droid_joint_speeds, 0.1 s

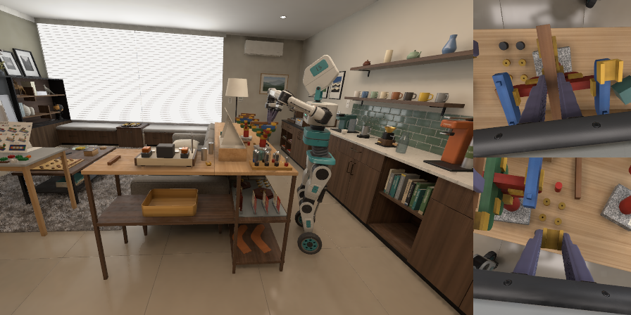R joints 90 58 -65 125 -92 93 43, 438 -196 240, 37 17 -91, 40 -92 0, 33. L joints 112 4 -92 76 -69 95 -83, 447 -35 253, 0 0 -100, -42 91 0, 19. Torso joints 406. Base. Camera 368 1852 517, 18 -93 -31, -98 -20 5

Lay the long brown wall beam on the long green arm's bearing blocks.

[0.00, 0.00, 0.00, 0.00, 0.00, 0.00, 0.00, 0.83, -0.03, 0.01, -0.02, 0.03, -0.03, -0.03, 0.02, 0.93, -0.001, 0.000, 0.000, 0.00]
